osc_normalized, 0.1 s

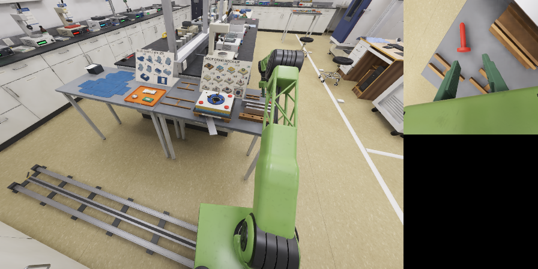R 1070 -250 62, -15 -31 -94, -69 71 -12, 47. Base. Head 5 49. Camera 18 202 704, 66 6 -75, 9 -100 0

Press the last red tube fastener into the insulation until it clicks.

[0.000, 0.000, 0.000, 0.000, 0.000, 0.000, 0.10, 0.000, 0.000, 0.000, 0.000, 0.000]
